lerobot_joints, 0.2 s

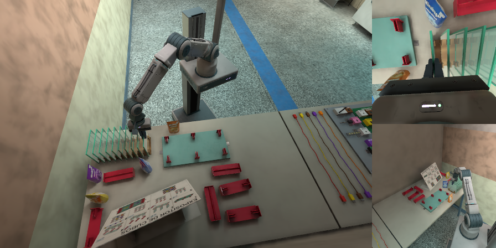R joints 61 51 -7 68 15 54 -54, 374 -593 991, 16 -6 -98, -32 -95 0, 4. Torso joints 593. Base. Camera 874 -575 1825, -47 23 -85, 46 89 -1
{"j1.pos": 60.9, "j2.pos": 51.5, "j3.pos": -6.6, "j4.pos": 68.3, "j5.pos": 15.0, "j6.pos": 54.1, "j7.pos": -53.9, "grip.pos": 3, "t1.pos": 593.5, "forward.pos": 0.0, "left.pos": 0.0, "turn_left.pos": 0.0}

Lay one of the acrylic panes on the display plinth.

{"j1.pos": 60.8, "j2.pos": 51.0, "j3.pos": -6.7, "j4.pos": 68.2, "j5.pos": 14.8, "j6.pos": 54.6, "j7.pos": -53.8, "grip.pos": 0, "t1.pos": 593.6, "forward.pos": 0.0, "left.pos": 0.0, "turn_left.pos": 0.0}
